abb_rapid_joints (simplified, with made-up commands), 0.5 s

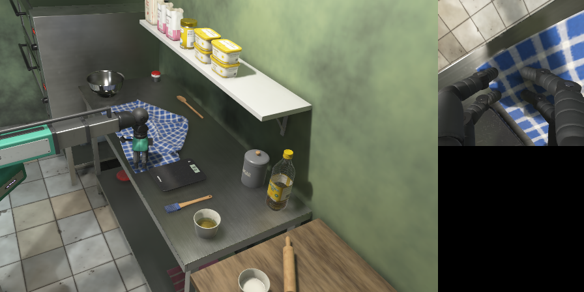R joints -50 98 102 0 -90 -57, 487 519 21, 0 0 -100, -29 96 0, 29, tips 18 -24 146, 18 21 146, -18 21 146, -18 -22 146. Torso joints 837. Camera 1059 -688 1039, -15 81 -56, 97 24 9
MoveAbsJ [-49.9,97.9,101.7,0.1,-90.1,-57.1], v10, fine, tool0;
g_MoveTo 29.3;
Set_thumb [18.3,-24.1,145.9];
Set_index [18.4,21.2,145.6];
Set_middle [-18.4,21.3,145.6];
Set_ring [-18.4,-22.3,145.8];
Set_torso [837.2];

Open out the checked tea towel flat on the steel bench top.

MoveAbsJ [-48.7,101.4,105.2,3.7,-91.0,-58.3], v30, fine, tool0;
g_MoveTo 37.9;
Set_thumb [18.3,-27.4,146.6];
Set_index [18.4,26.7,146.2];
Set_middle [-18.4,26.8,146.2];
Set_ring [-18.4,-26.9,146.1];
